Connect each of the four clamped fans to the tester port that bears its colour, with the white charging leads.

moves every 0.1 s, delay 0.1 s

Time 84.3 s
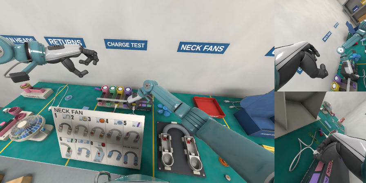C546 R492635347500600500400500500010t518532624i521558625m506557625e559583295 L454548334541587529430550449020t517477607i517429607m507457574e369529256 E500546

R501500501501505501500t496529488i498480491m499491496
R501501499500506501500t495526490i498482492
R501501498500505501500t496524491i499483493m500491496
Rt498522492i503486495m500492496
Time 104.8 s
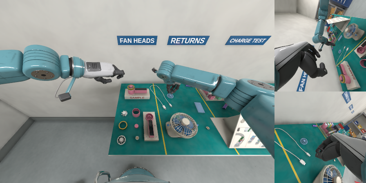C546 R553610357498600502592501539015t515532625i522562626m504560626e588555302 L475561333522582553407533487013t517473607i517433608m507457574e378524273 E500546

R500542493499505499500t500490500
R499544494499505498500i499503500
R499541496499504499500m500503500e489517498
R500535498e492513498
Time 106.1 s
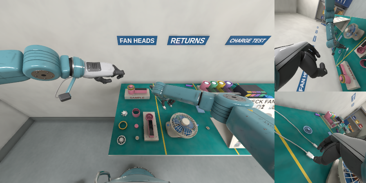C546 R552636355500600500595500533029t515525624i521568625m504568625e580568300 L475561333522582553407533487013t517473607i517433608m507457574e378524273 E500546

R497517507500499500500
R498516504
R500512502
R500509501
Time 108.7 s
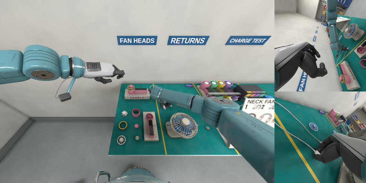C546 R551645358500600500594500533012t515533624i520560625m504559626e575572300 L475561333522582553407533487013t517473607i517433608m507457574e378524273 E500546

R500500500t501520494i500488496m501492497 L502501499502503501500
R500499500t502521492i500487495m501492496 L505503498504505501500
R500497500m501491496 L507505497506508502500
R500494500 L510506496507511503500
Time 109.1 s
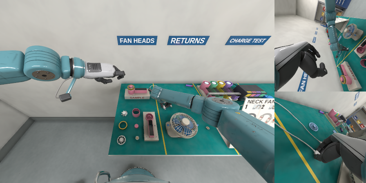C546 R551645358500600500594500533012t515533624i521560625m504559626e575572300 L476562332523580555406532493013t517473607i517433608m507457574e378524273 E500546

R500490500500499499500 L511507496509513503500
R500485500500498499500 L512508496510514503500
R499473500501497499500e511485504 L512509495510515502500
R499461500501495498500 L513509494511515501500
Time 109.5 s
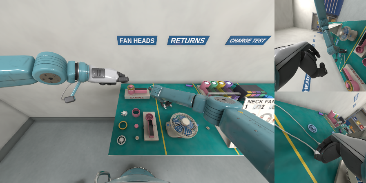C546 R551638358501600501593499536012t515533624i521560625m504559626e578568301 L482565330533573561405527519013t517473607i517433608m507457574e380524276 E500546

R500454500501494497500 L513509495512514500500
R500452500501494497500 L513509495513513499500
R501451501502493497500 L513510495513512498500
R502451503502491496500e514473503 L513510494514512497500
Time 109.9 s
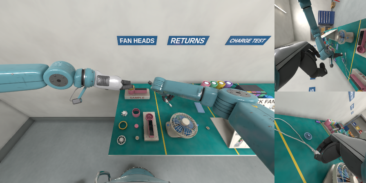C546 R551620358505600503590495543012t515533624i521560625m504559626e584559302 L488568329544562565411523538013t517473607i517433608m507457574e381532279 E500546

R503451504503489496500e515472502 L514510494515511497500
R504451504504487496500e517473499 L514511494515510496500
R506452505505486495500e517474497 L515511494515508495500
R507454505506485495500e518475495 L515511494516507494500
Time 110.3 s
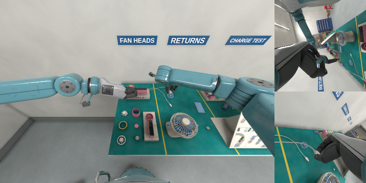C546 R553599360510599510581486558012t515533624i521560625m504559626e591548302 L494572326557546568419517556013t517473607i517433608m507457574e383546280 E500546

R507456505507484495500e520477492 L516511494517506494500
R507457505507483495500e519478491 L516512494517504494500
R506457505506483494500e520479489 L517513494517502494500
R505458506507484494500e518480489 L517513494517500493500
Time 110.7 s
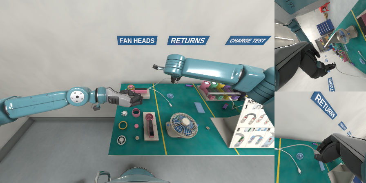C546 R556580362513597522563474573012t515533624i521560625m504559626e600538298 L501576324565524572425509565013t517473607i517433608m507457574e386562279 E500546

R505456507507484495500e517480488 L516511494515498494500
R505454506507484495500e517481486 L514510495513498495500
R505452506507484496500e517482485 L510507496510498496500
R505452506506485496500e516484485 L506506497507498498500
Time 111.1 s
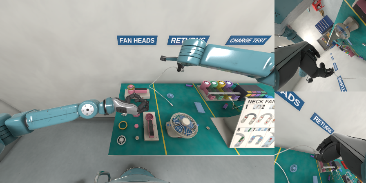C546 R558558366513592537539461583012t515533624i521560625m504559626e607530293 L508580322564501577423501564013t517473607i517433608m507457574e391576276 E500546

R504452506506486496500e513485486 L503502499504499499500
R504452506506487497500e511485487
R505452504505488498500e509486488
R505451503505489498500t501521493e507486489
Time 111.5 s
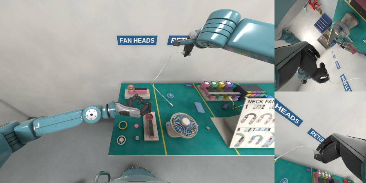C546 R560537368510588547521452586012t515533624i521560625m504559626e612523287 L509580322564498577423500564013t517473607i517433608m507457574e392578275 E500546

R504452501505491498500e505487491
R503452500504492499500e503486492
R503451498504492500500e501485493 L500500500
R503451497504493500500e500485494
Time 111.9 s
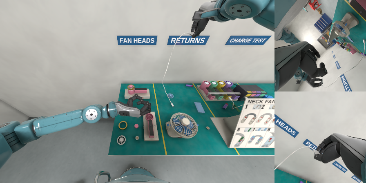C546 R561519369505585552510447585012t515533624i521560625m504559626e613517284 L509580322564498577423500564013t517473607i517433608m507457574e392577276 E500546

R504452496504493500500e498484495
R503452494503493500500
R503453493503494500500
R502453492504494500500
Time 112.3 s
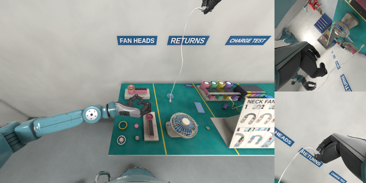C546 R563498367500582557501443582012t515533624i521560625m504559626e612511282 L509580322564498577423500564013t517473607i517433608m507457574e392578275 E500546

R502453491504494500500
R502453490503494500500
R501455489503495500500e490479496
R500456487503496500500
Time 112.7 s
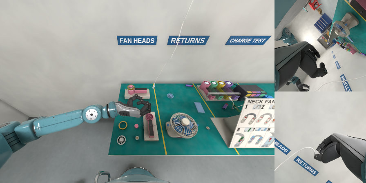C546 R563476363494579561493439579012t515533624i521560625m504559626e609503281 L509580322564498577423500564013t517473607i517433608m507457574e392577275 E500546

R500456485503496500500
R499458484502496500500
R498461484502496500500
R498464483502497500500
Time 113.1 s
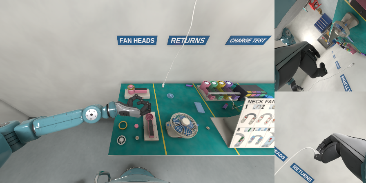C546 R563458356490577563489437577012t515533624i521560625m504559626e603495279 L509580322564498577423500564013t517473607i517433608m507457574e392577276 E500546

R498473482501498500500
R497482482501498500500
R497491483
R497497484
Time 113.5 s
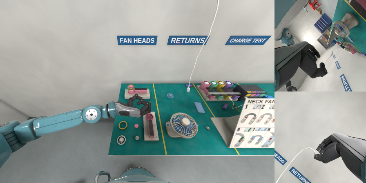C546 R562449349489577563486436575012t515533624i521560625m504559626e600490277 L509580322564498577423500564013t517473607i517433608m507457574e392577276 E500546

R497500484e506498492
R497500485
R497500487
R498500489
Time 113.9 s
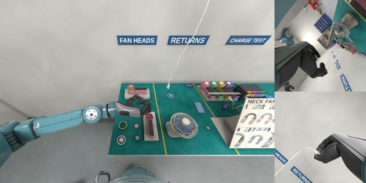C546 R561449343489576564486435575012t515533624i521560625m504559626e603490274 L509580322564498577423500564013t517473607i517433608m507457574e392577276 E500546

R498500491
R498500493
R498500495
R499500496
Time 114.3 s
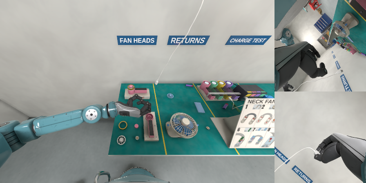C546 R560449339489576564486435575012t515533624i521560625m504559626e603489273 L509580322564498577423500564013t517473607i517433608m507457574e392577276 E500546

hold
R500500499
hold
hold
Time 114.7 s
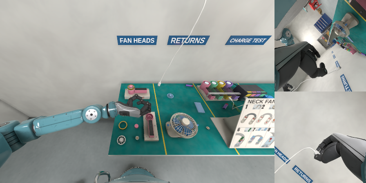C546 R560449338489576563486436575012t515533624i521560625m504559626e604489273 L509580322564498577423500564013t517473607i517433608m507457574e392577276 E500546

hold
hold
hold
hold
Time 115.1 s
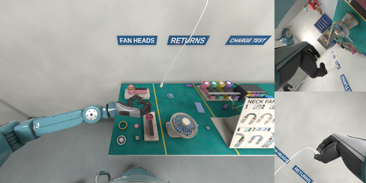C546 R560449338489576563486436575012t515533624i521560625m504559626e604489273 L509580322564498577423500564013t517473607i517433608m507457574e392577276 E500546

Ri499488496m500490495
hold
hold
hold
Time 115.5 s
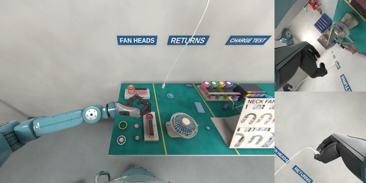C546 R560449338489576563486436575012t515533624i521560625m504558625e604489273 L509580322564498577423500564013t517473607i517433608m507457574e392577276 E500546

hold
hold
hold
hold
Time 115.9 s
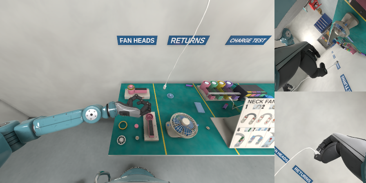C546 R560449338489577563486436575012t515533624i521560625m504558625e604489273 L509580322564498577423500564013t517473607i517433608m507457574e392577276 E500546

hold
hold
hold
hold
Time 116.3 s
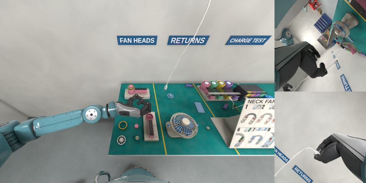C546 R560449338489576563486436575012t515533624i521560625m504558625e604489273 L509580322564498577423500564013t517473607i517433608m507457574e392577276 E500546

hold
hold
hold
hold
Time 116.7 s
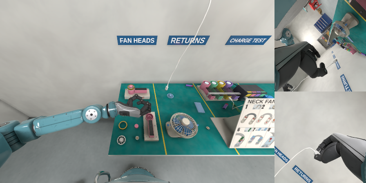C546 R560449338489576563486436575012t515533624i521560625m504558625e604489273 L509580322564498577423500564013t517473607i517433608m507457574e392577276 E500546

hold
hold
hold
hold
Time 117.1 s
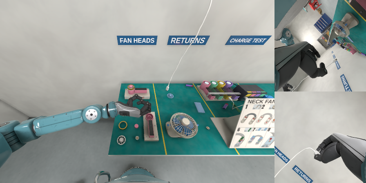C546 R560449338489576563486436575012t515533624i521560625m504558625e604489273 L509580322564498577423500564013t517473607i517433608m507457574e392577276 E500546

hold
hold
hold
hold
